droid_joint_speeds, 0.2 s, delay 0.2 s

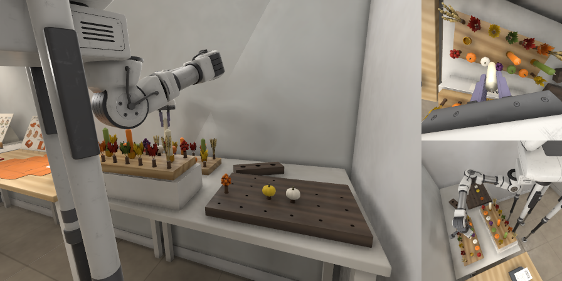R joints -1 108 -93 93 -72 86 39, 594 403 227, -1 0 -100, 81 -59 -1, 21. Torso joints 676. Base. Camera 49 -531 382, 65 72 -23, 73 -68 -5

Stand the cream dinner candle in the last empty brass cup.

[-0.60, -0.19, -0.17, -0.68, -0.10, -0.01, -0.09, 0.86, 0.000, 0.000, 0.000, 0.00]
